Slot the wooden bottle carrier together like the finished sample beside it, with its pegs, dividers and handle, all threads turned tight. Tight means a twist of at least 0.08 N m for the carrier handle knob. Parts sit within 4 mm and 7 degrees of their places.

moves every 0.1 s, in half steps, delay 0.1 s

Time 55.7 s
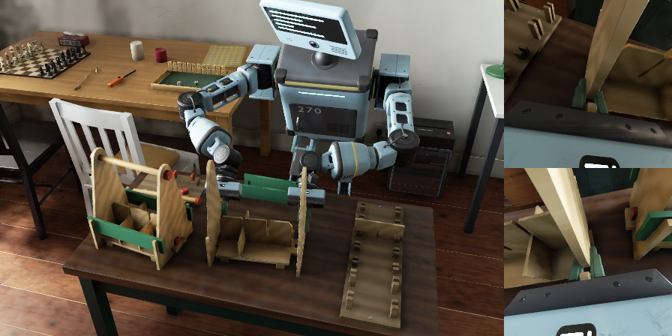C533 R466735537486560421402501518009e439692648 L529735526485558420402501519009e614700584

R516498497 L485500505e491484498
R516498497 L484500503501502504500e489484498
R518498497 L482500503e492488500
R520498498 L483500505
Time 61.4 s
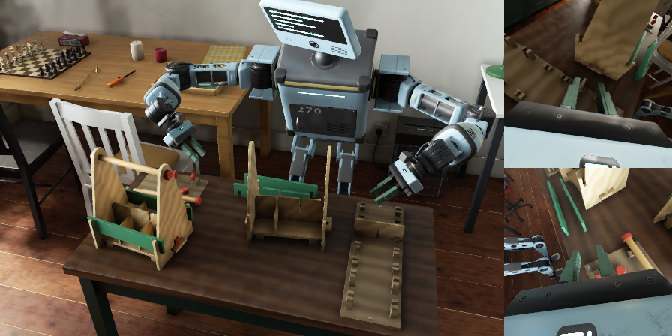C533 R447719606566567465453501412030e421683701 L583714536421561494492500600030e676688599

R452556514500472502500 L544550473500536498500
R469538510500482500500 L540548474498532498500
R487518505 L533540479498526500500
L524526487500518500500
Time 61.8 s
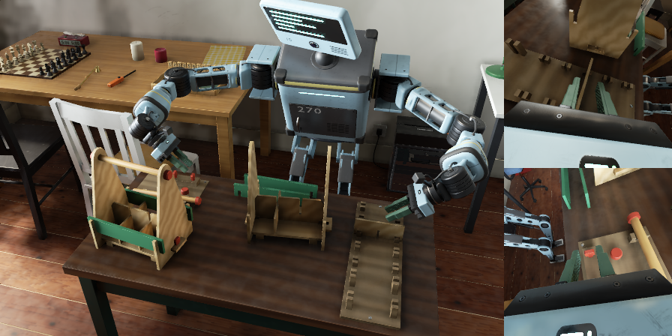C533 R436731609572566479472500404030e421687693 L592725529422561516520500598030e666693592

R500498500500500502500 L511512494
hold
L502500500
L502500500500500500500
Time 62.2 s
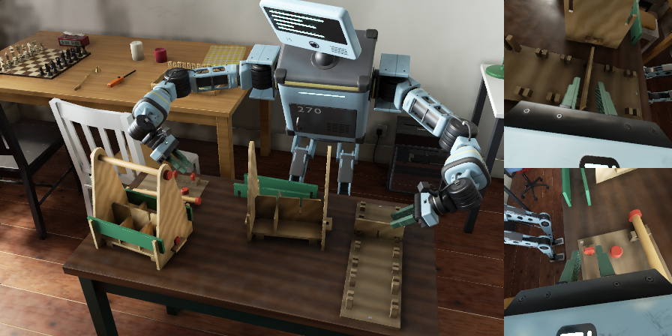C533 R436731609572567480473500404030e421687693 L595729528424561522528500596030e661694590

hold
hold
R506518499500500500510 L489520504
R514536497502498500500 L479540506
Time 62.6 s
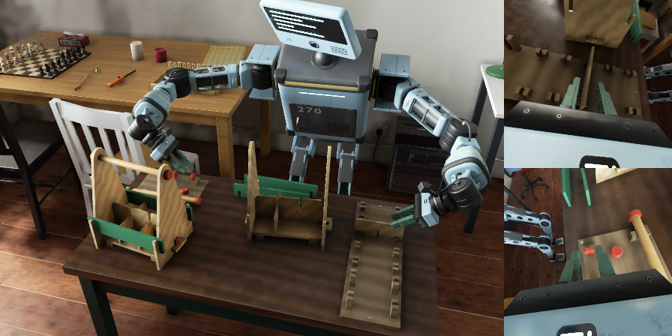C533 R436731609572567480473500404030e421687693 L596729528424561522528500596030e661694590

R514540497 L477544507
R508530498 L482532503498500500500
R504518501 L490518502
hold
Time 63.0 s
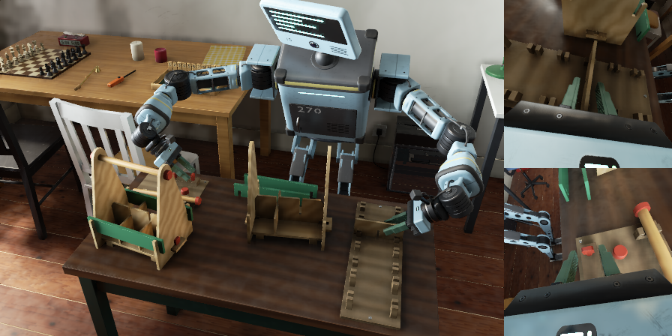C533 R438738608572567481473501404040e421689691 L591737529424561522528501596030e659698590

hold
hold
R500500500500500502460 L502500500500500500470
hold
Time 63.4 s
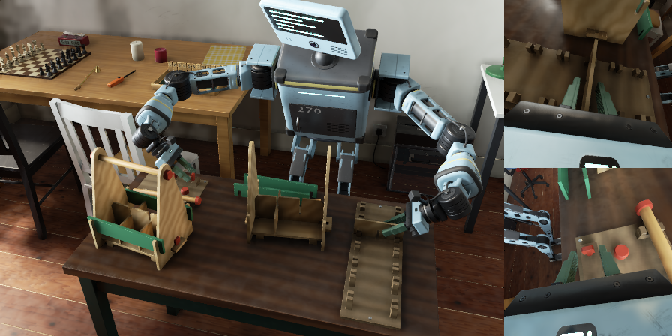C533 R439739608572567481474501404039e421689691 L591737529424561522528501596030e659698590

hold
hold
hold
hold
R502484498 L500484502
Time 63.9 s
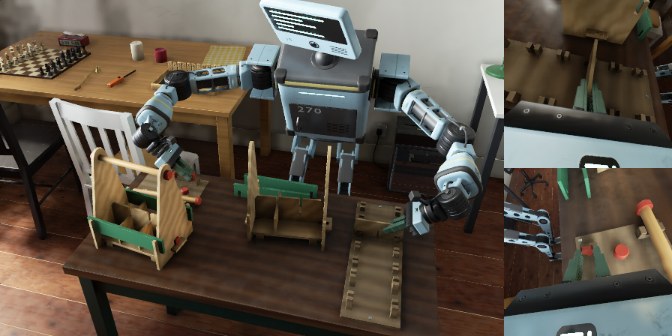C533 R439739609572567481474501404021e421689692 L591737529423561522528501596006e659698590

R501458496 L500456502
R515444483 L500430510500494500500
R539448460500500498500e503484473 L501414524500486500500e556460524
R559464439500498498500 L503408538500480500500
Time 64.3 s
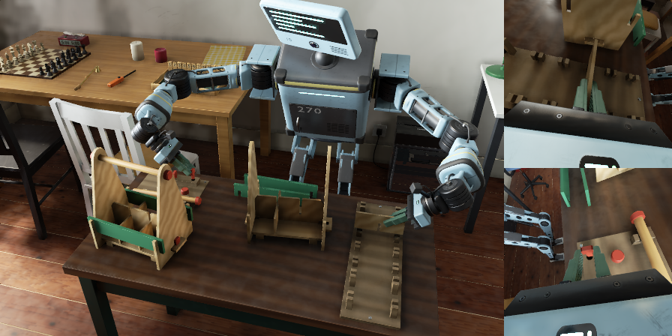C533 R440732607571567481473501404021e421687691 L591729530423561520526501597006e663695591

R568478430 L503408546500474500500
R567492428500498500500 L504412550502472500500
R567500424498498500500 L502410553502472502500
R567508424498498500500 L498412551500472502500
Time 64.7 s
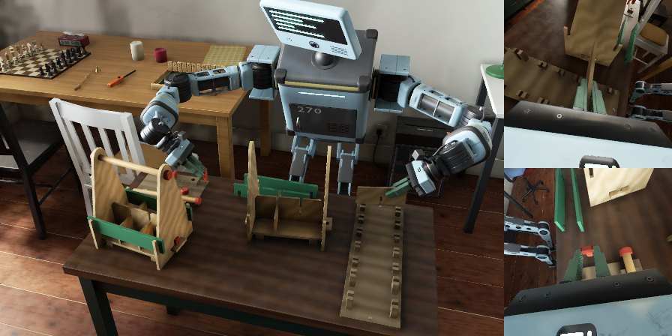C533 R453726592572567482475501403021e423686678 L592709540421562505507501600006e679686600

R567512426500496498500e532504424 L492412553500472500500
R565514426500496498500 L482416553502470500500
R565512426498496500500 L469422551502468500500e516464519
R567512426498496500500 L452428548500468502500e502458508
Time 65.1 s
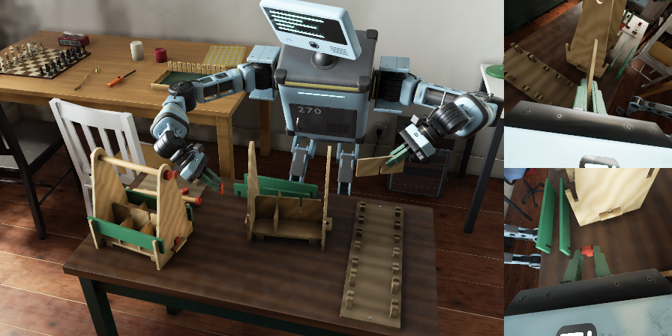C533 R468728575573566484478501402021e430688661 L591690551422561488485501599006e687680609

R567510426500496500500 L437440545500468502500e486462489
R564510432500496500500 L424454539502470500500e465462468
R557506440498496500500 L412466531502472500500
R539504460498496500500 L405480525500470500500
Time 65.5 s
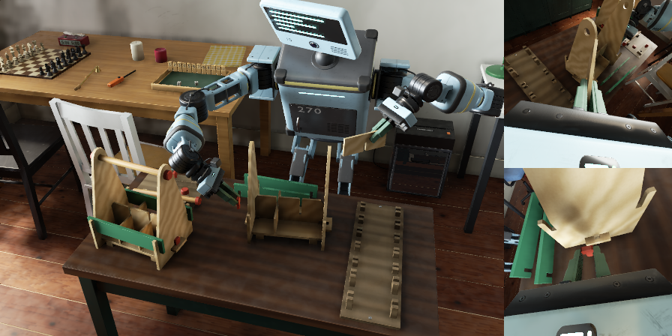C533 R482730559574566487482501402021e443689643 L578676561427562469462501592006e684671607

R517504482 L403496517500468502500
R501500496500500500500 L405510506500468502500e410458448
L417526494500466500500e408462455
L430536485500462500500
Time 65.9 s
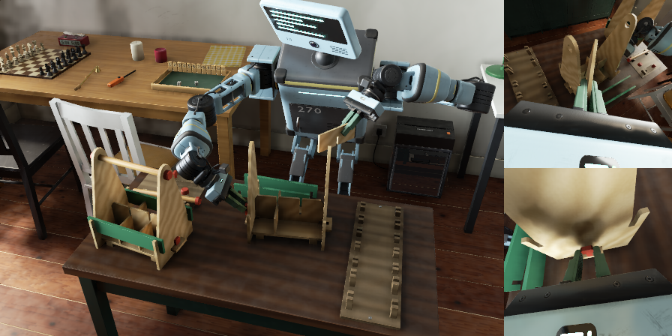C533 R487731553574566488483500401021e449690637 L557675566436562454441501581006e667661595

L441542481500462502500
L446548476500464502500
L454554472500464502500
L459558469500464500500
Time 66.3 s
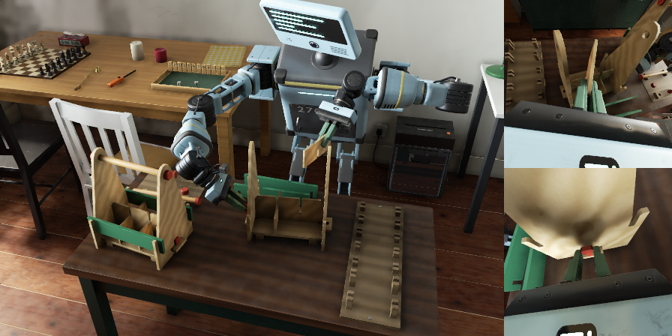C533 R487731553574566488483500401021e449690637 L543684562452561438421500562006e646658587

L463560467500464500500e413514482
L467562466500464500500e416514488
L471564465498464500500
L475560468498468500500
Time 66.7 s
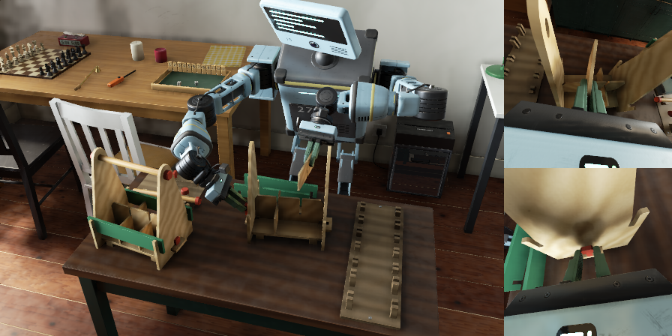C533 R487731553574566488483500401021e449690637 L534697555470561427407500537006e627661584

L480548473500474500500
L488530482500482500500
L496514493
hold
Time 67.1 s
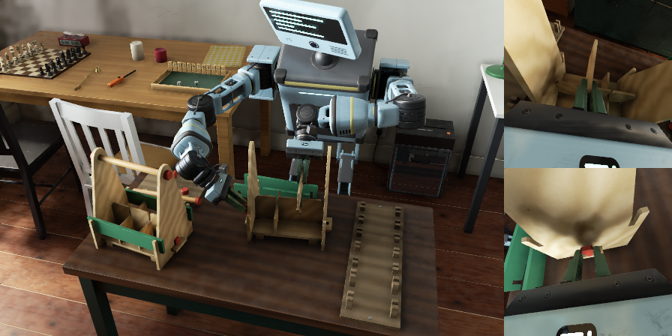C533 R487731553574566488483501401021e449690637 L529708549486561422402500518006e614667583

hold
hold
L500518502
L503536504
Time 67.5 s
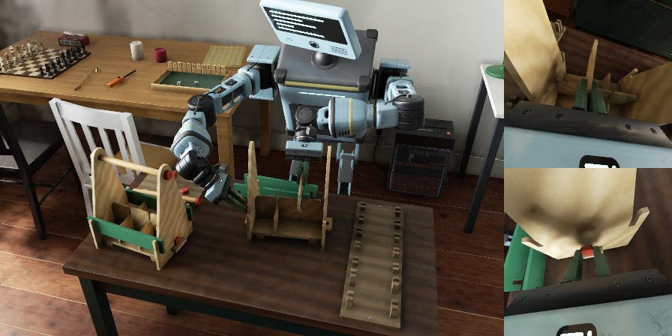C533 R487731553574566488483500401021e449690637 L529708549486561422402500517006e614667583

L505542503
L502538502
L502540500500498500500
L502540500e496514499
